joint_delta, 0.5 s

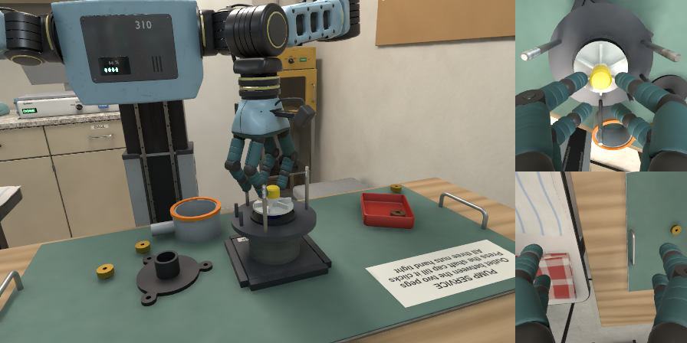R joints 111 54 -102 103 -77 93 138, 470 -234 243, 0 0 -100, 0 100 0, 112, tips 19 -66 131, 19 66 131, -19 66 131, -19 -66 131. L joints 95 52 -101 101 -89 82 -5, 485 231 133, 0 0 -100, 60 -80 0, 26, tips 19 21 131, 19 -21 131, -19 -18 130, -19 19 130. Torso joints 744. Base. Camera 966 146 322, -93 15 -33, 17 98 -4

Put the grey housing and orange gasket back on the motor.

R499500500501499499500500 L519501501502514514499540t500524500i500475499m500472500r500526501 B500500500
